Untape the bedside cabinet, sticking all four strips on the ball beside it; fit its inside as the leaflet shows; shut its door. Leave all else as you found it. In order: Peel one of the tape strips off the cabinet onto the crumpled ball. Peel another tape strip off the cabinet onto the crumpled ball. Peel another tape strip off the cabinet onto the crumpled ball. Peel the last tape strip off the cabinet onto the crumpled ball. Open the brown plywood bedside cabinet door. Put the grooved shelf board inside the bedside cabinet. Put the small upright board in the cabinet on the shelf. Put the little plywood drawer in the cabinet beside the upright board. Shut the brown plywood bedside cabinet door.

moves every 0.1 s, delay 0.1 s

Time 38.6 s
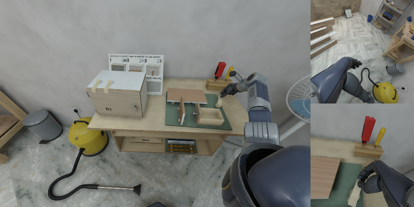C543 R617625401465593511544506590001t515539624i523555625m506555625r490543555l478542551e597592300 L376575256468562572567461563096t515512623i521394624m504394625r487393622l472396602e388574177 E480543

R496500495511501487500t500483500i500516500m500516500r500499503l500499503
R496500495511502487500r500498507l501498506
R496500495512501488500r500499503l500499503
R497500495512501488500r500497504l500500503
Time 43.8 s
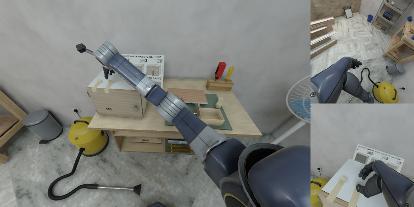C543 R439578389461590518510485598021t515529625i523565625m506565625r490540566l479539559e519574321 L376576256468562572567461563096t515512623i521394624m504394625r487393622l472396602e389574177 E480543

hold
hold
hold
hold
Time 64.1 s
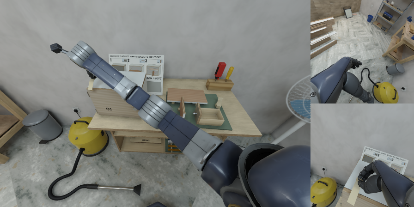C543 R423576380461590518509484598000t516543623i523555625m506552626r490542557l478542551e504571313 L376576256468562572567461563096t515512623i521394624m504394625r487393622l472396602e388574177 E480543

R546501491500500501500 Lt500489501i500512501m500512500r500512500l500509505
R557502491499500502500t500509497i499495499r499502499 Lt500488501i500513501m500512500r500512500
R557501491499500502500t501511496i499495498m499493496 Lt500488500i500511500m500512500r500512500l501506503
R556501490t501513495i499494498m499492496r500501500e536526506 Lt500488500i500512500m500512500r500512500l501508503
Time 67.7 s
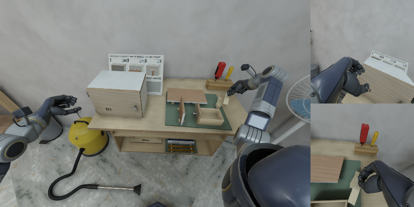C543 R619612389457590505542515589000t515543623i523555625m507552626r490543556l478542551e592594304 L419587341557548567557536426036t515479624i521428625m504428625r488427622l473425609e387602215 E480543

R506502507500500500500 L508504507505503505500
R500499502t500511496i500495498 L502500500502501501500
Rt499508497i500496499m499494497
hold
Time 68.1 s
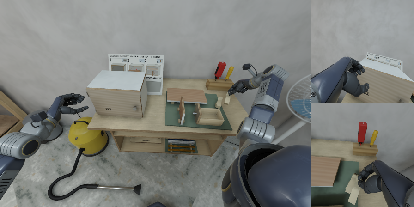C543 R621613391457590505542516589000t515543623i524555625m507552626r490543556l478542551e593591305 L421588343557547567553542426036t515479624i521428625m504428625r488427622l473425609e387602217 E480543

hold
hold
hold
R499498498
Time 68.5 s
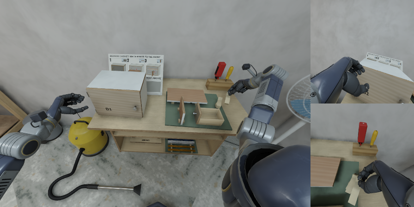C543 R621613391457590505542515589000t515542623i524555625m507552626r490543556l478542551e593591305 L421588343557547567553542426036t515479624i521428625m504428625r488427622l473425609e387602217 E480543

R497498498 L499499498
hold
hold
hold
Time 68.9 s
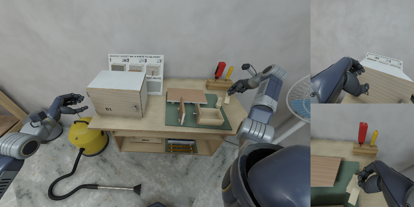C543 R620612391457590505542515589000t515542623i524555625m507552626r490543556l478542551e593591305 L421588342557547567553542426036t515479624i521428625m504428625r488427622l473425609e387602217 E480543

R494510504
R489520509
R489523511
R493519511
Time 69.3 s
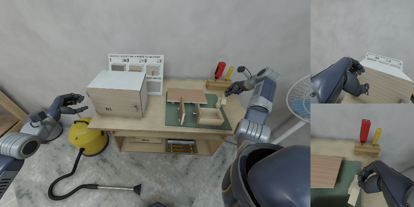C543 R617619395457590504542516589000t515542623i524555625m507552626r490543556l478542551e590593306 L421588342557547567553542426036t515479624i521428625m504428625r488427622l473425609e387602217 E480543

R499515510500500500500
R503512509t500507498i499497499m499496498
Rt500502499i500499499m500498499
R500500500501500499500t500499500i500501500m500501500
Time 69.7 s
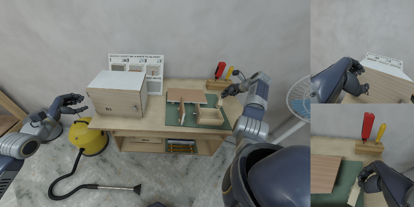C543 R617625399457590504542516589000t515542624i524555625m507552626r490543556l478542551e590590308 L421588342557547567553542426036t515479624i521428625m504428625r488427622l473425609e387602217 E480543

R498498498505501494500t500498500i500502500m500502500
R497499497510501489500t500497500i500504500m500503500
R496499496512501487500t500496500i500505500m500504500
R496499496512501487500t500487500i500511500m500514499r500498503l501498502
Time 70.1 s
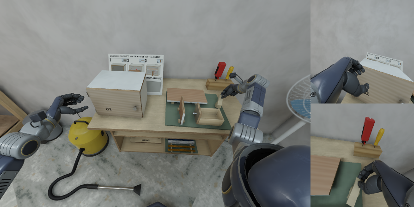C543 R617625399470594516544499590003t515539624i524559625m507556626r490543556l478542551e586602302 L421588342557547567553542426036t515479624i521428625m504428625r488427622l473425609e387602217 E480543

R496500497512501487500t500483500i500514500m500517499r500499503l500499503
R496500497512501487500t500486501i500511500r500498506l501498506
R495500497512501487500t500491501m499507500r500500504
R496500497512501487500r500499503l500500503
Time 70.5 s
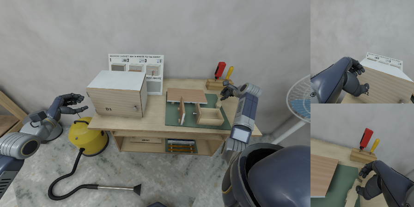C543 R616625398489594533543475587034t515523624i524572625m507572625r490541562l479539556e580614294 L421588342557547567553542426036t515479624i521428625m504428625r488427622l473425609e387602217 E480543

R496501497512501487500r500500502l500500502
R496501497512501488500r500500502l500500502
R497503497509501490500r500500502
R498505497506501493500r500500502
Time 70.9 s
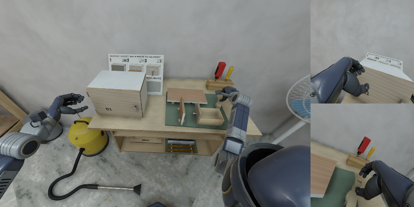C543 R615626398506588548538454580036t515521625i524572625m506572625r490541564l478539559e574622286 L421588343557547567553542426036t515479624i521428625m504428625r488427622l473425609e387602217 E480543

R498507497504501497500
R499508497r500499501
R500506498500500500500r500499501
hold
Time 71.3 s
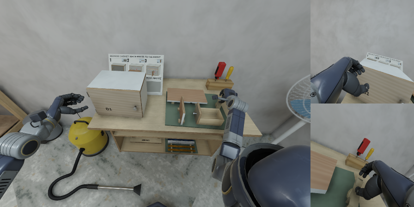C543 R615628398509585551537450578035t516522624i524572625m506572625r490541565l478539559e572624284 L421588343557547567553542426036t515479624i521428625m504428625r488427622l473425609e387602217 E480543

Rt499498500
hold
Rt499497500
hold
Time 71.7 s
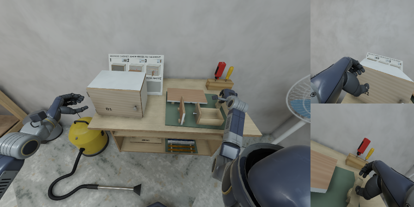C543 R615628398509586551537450578034t516524624i524572625m506572625r490540566l478539559e572624284 L421588343557547567553542426036t515479624i521428625m504428625r488427622l473425609e387602217 E480543

R500500499t499501500i500496500m500496500
R500489498t500503500i500498500m500498500
R498478495499499500500t500509499i499496500m500496499r500501498l501500498e507496502
R491477484497496501500t501516497i499493499m500493498r500500497
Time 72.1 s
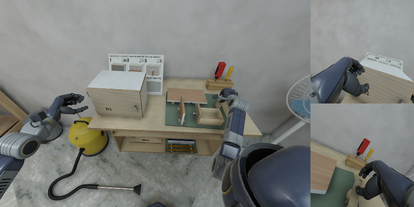C543 R615625397509586550537450578030t515525624i524570625m506570625r490540566l478539559e572624284 L421588343557547567553542426036t515479624i521428625m504428625r488427622l473425609e387602217 E480543

R483484471495493503500t501515496i499492498m500493498r500500497l501500497
R478489463494492503500t499494501i501501500m500501501r500500502l500500502
R475491461493491503500i501504501m500504502r500500502l500500502
R475495461492491503500t499488503
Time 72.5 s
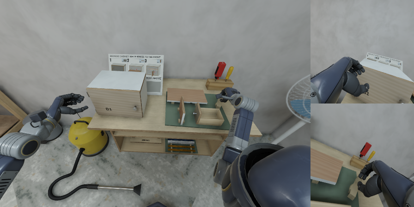C543 R607619385502589545530457585017t516534622i523565624m506566624r490540564l479539558e573625280 L421588343557547567553542426036t515479624i521428625m504428625r488427622l473425609e387602217 E480543

R476498463492491503500r500500501l500500501
R478502465493491502500
R480505467494492501500
R481507469495493501500
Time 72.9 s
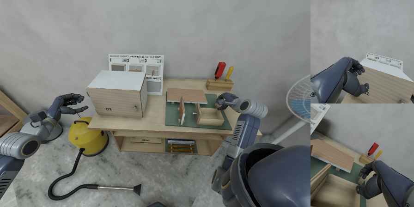C543 R596619367494594534519468593028t515525624i524568625m506568625r490540566l479539560e569629273 L421588343557547567553542426036t515479624i521428625m504428625r488427622l473425609e387602217 E480543

R481508470495493502500
R482508471495494501500
R483506474495494501500
R489504483
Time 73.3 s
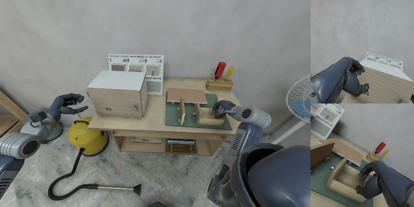C543 R588622356490596528512473596028t515525624i524568625m506568625r490540566l479539560e565631268 L421588343557547567553542426036t515479624i521428625m504428625r488427622l473425609e387602217 E480543

R496502492498498501500
R499501497
hold
hold
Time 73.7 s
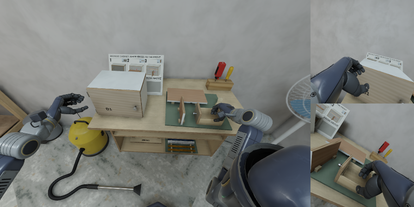C543 R586623353488596525509476597028t515525624i524568625m506568625r490540566l479539560e563632266 L421588343557547567553542426036t515479624i521428625m504428625r488427622l473425609e387602217 E480543

hold
hold
hold
R501500499
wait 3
R502508501
R502516502
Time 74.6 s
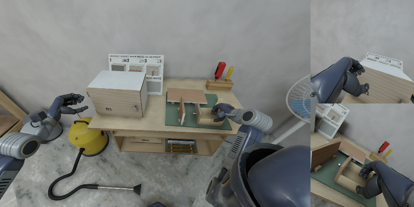C543 R587625353488596525509476597028t515525624i524568625m506568625r490540566l479539560e563632266 L421588343557547567553542426036t515479624i521428625m504428625r488427622l473425609e387602217 E480543

R502518502
R501517502
R501515501
R501514501
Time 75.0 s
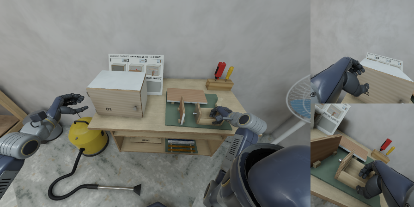C543 R587633355488596525509476597028t515525624i524568625m506568625r490540566l479539560e560633263 L421588343557547567553542426036t515479624i521428625m504428625r488427622l473425609e387602217 E480543

hold
R500502499
R500500499
Rt500505500i500495500m500495500
hold
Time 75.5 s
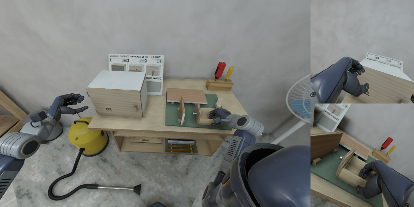C543 R587635355488596525509476597028t515525624i524568625m506568625r490540566l479539560e559634262 L421588343557547567553542426036t515479624i521428625m504428625r488427622l473425609e387602217 E480543

Rt500505500i500495500m500495500
Rt500504500i500495500m500494500
Rt500504500i500495500m500495500
Rt500504500i500494500m500494500
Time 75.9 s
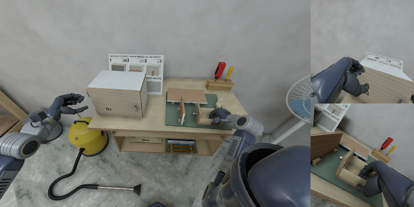C543 R587635355488596525509476597015t515531624i524561626m506561626r490540566l479539560e559633262 L421588343557547567553542426036t515479624i521428625m504428625r488427622l473425609e387602217 E480543

Rt500504500i500494500m500494500
Rt500504500i500494500m500494500
Rt500499500i500494500m500494500
Rt500502499i499499499m500499499
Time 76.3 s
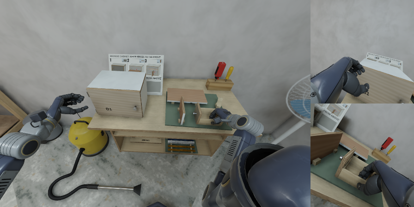C543 R587635355488596525509476597005t515535625i524555626m506554626r490540566l479539560e559634262 L421588343557547567553542426036t515479624i521428625m504428625r488427622l473425609e387602217 E480543

R505500498500499500500t501508497i499497498m500497497r500500498l500500499
R512500497t501516495i498495497m500495496r500500497l501500497
R514499496t500507498i500497499m500497499r500500499l500500499
R508498497t500497501i500500501m500499501r500500501l500500501
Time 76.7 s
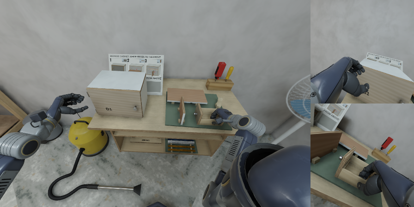C543 R590635354488596525508476597002t515537624i524554625m507554625r490540564l479539558e561633263 L421588343557547567553542426036t515479624i521428625m504428625r488427622l473425609e387602217 E480543

Rt500495501i500501501m499501501r500500502
Rt500495500i500503500m499502500
R500500499t500495500i500504500m500504500
Rt500492500i500511500m500510500
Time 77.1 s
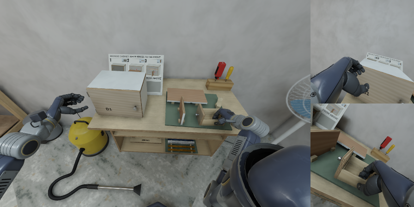C543 R591635354488596525508476597007t515533624i524555626m506555626r490540566l478539559e561633263 L421588343557547567553542426036t515479624i521428625m504428625r488427622l473425609e387602217 E480543

Rt500491500i500513500m500513500
Rt500495500m500510499
Rt500499500i500505499
Ri500501500
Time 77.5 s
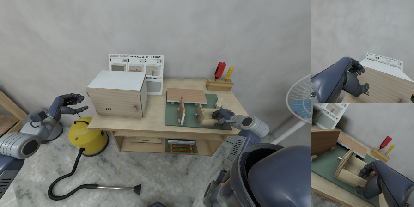C543 R591635354488596525508476597029t515524624i524568626m506568625r490540566l478539559e561633263 L421588343557547567553542426036t515479624i521428625m504428625r488427622l473425609e387602217 E480543

hold
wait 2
L503500500502501501500
L509502505504502504500e505508506
L517506510508504508500e511515512
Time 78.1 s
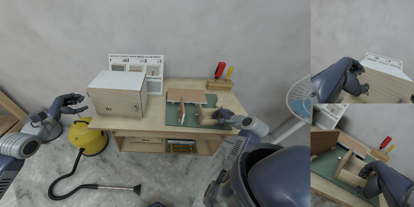C543 R591635354488596525508476597028t515525624i524569626m506569625r490540566l478539559e561633263 L421588343557547568552543426036t515479624i521428625m504428625r488427622l473425609e387602217 E480543

L526509514512505512500e515519515
L533514516514505515500e520522517
L537516516516504516500e524524518
L538518514516503516500e525523516
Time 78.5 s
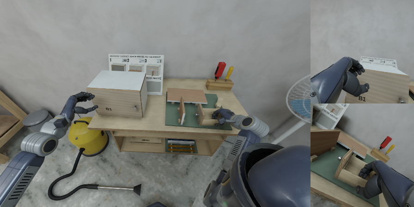C543 R591635354488596525508476597028t515525624i524569626m506569625r490540566l478539559e561633263 L431593349554545571539562431036t515479624i521428625m504428625r488427622l473425609e394609223 E480543

L536519510514501515500
L531517506512499513500
L524513503509499509500
R500499499 L513507500505500505500
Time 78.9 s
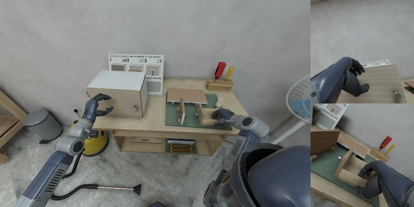C543 R591635354488596525508476597028t515525624i524569626m506569625r490540566l478539559e560633263 L448601355545540580520583447036t515479624i521428625m504428625r488427622l473425609e406620229 E480543

L504502499
hold
L500499499
hold
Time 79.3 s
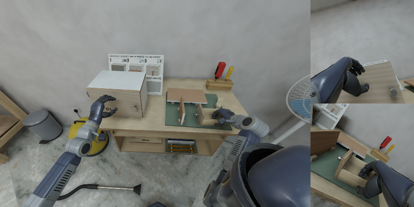C543 R591635354488596525508476597028t515525624i524569626m506569625r490540566l478539559e561633263 L450602355544539581517585450036t515479624i521428625m504428625r488427622l473425609e406620229 E480543

hold
L504502499501499502500
L513508500505499506500
L523515501508498510500e514508504
L532520500511496513500e521511504
